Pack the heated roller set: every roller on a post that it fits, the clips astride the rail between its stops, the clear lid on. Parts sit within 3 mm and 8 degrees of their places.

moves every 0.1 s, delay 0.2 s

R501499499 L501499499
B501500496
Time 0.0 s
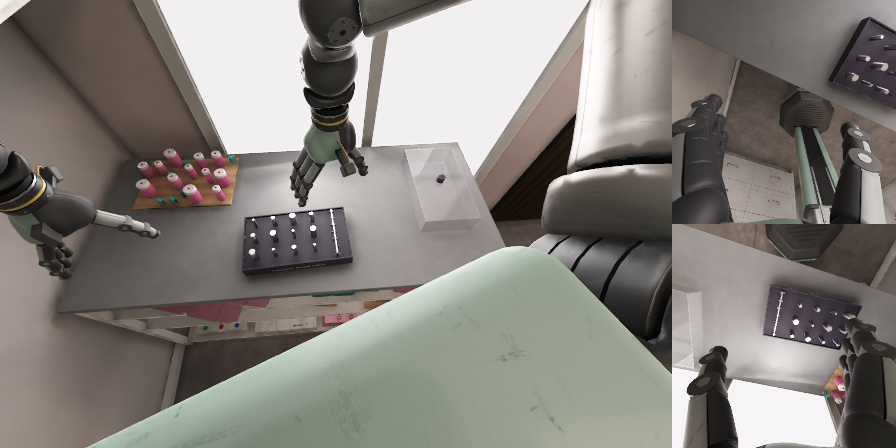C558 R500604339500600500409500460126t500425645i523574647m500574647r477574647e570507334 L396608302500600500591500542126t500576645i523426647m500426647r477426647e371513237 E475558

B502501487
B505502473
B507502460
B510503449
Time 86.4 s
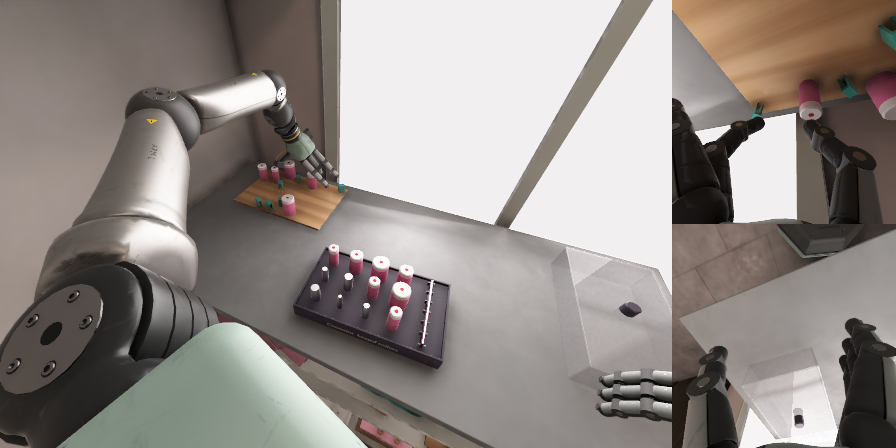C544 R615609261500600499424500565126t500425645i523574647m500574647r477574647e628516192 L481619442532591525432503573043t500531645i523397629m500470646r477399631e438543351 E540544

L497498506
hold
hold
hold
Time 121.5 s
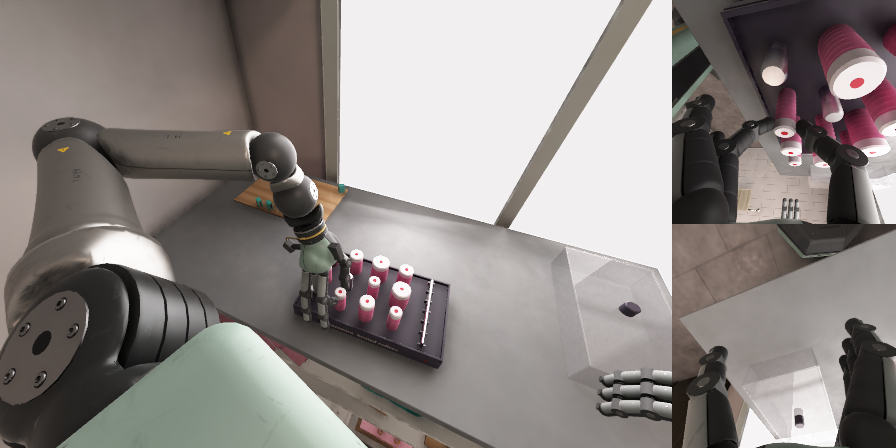C543 R615609261500600499424500565126t500425645i523574647m500574647r477574647e629516192 L503623324532591475557503582022t500522644i523419644m500482647r477422645e407548337 E540544

Lt500506500i500487492m500493500r500486492
Lt500503500i500483489r500481488
L500492499m500498501r500484489
L499484501t500499500i500490492r500488491
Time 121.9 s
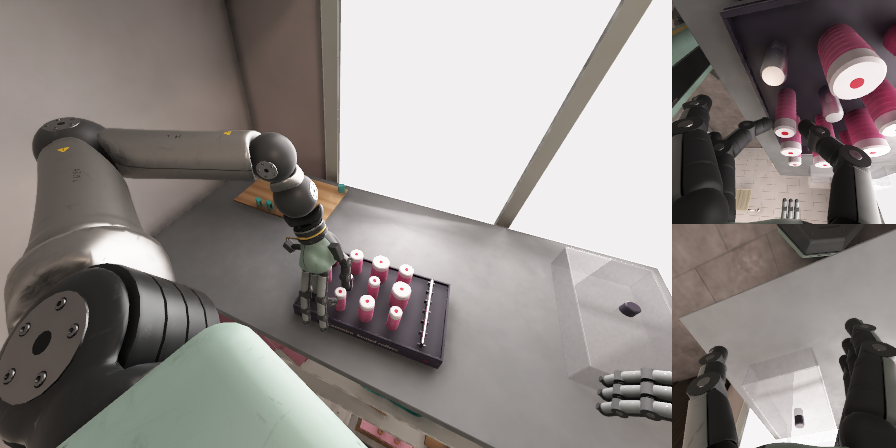C543 R615609261500600499424500565126t500425645i523574647m500574647r477574647e629516192 L503623324532591475557503582033t500527644i523412640m500476646r477413641e407548337 E540544

L495478513503502500500i500494495
L491475528506504501500t500501501m500498500r500496497
L487483540508505502500t500505501i500497498m500494500r500498498
L484494548510507503500t500508501m500491500
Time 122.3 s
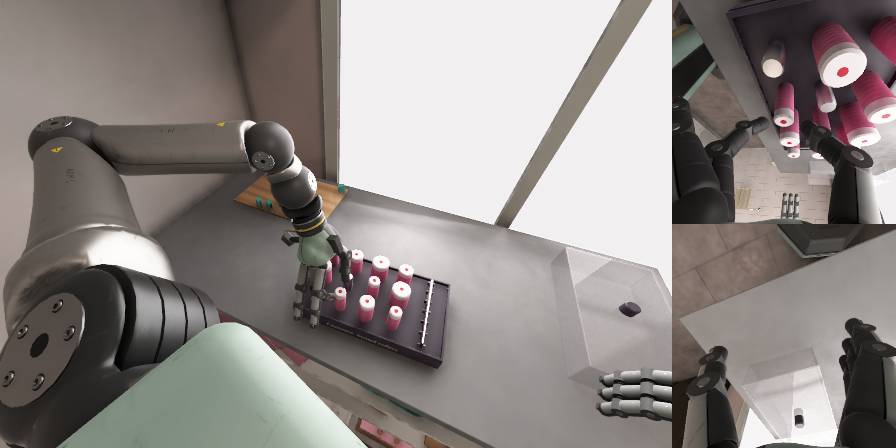C543 R615609261500600499424500565126t500425645i523574647m500574647r477574647e628516192 L501616329531592477559500581034t500527644i523399631m500475647r477399631e406547336 E540544

L483500551511508503500t500507500m500493500e504493502
L483501553512508503500i500499499r500497497
L483501553512508504500r500496496
L483503550512508505500r500496496
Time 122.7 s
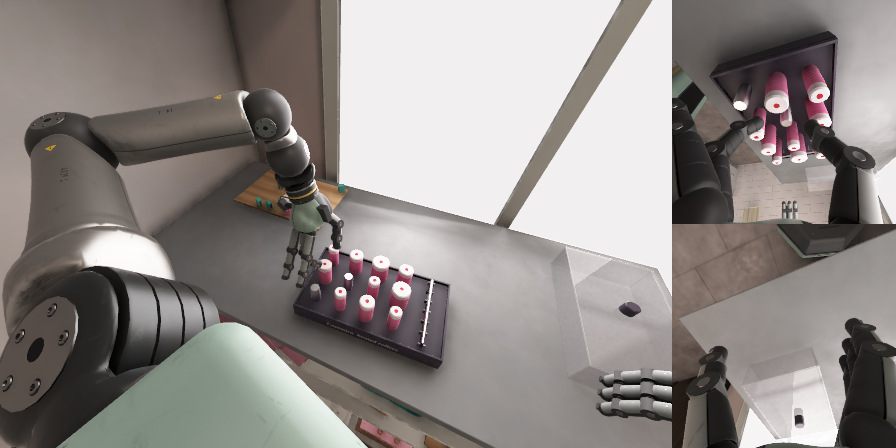C543 R615609261500600499424500565126t500425645i523574647m500574647r477574647e629516192 L495613347527595485566493575046t500533645i523399630m500468647r477401632e406545336 E540544

L483502551513508505500r500496496
L483502552513509505500r500496496
L483502551513509505500r500496496
L483502551513509506500
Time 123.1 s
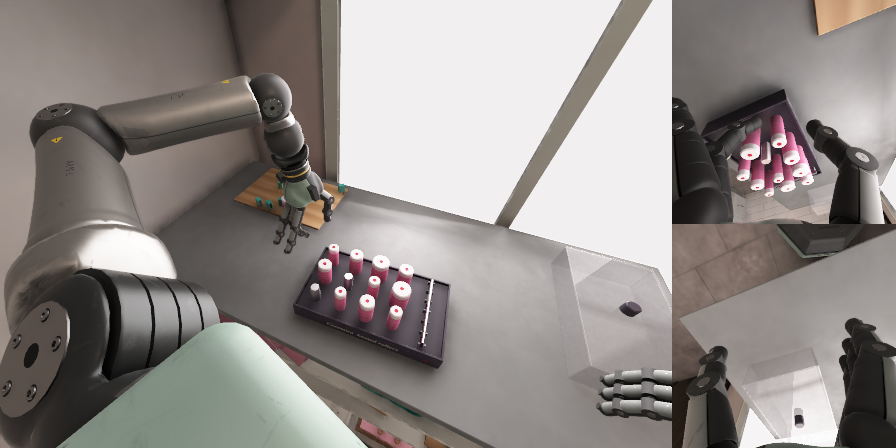C543 R615609261500600499424500565126t500425645i523574647m500574647r477574647e628516192 L487614373519598501577484562050t500535645i523399631m500467647r477401633e410543338 E540544

L483502552513509506500
L484502553512509507500
L484502551512509507500r500496496e515491508
L483502552512509508500
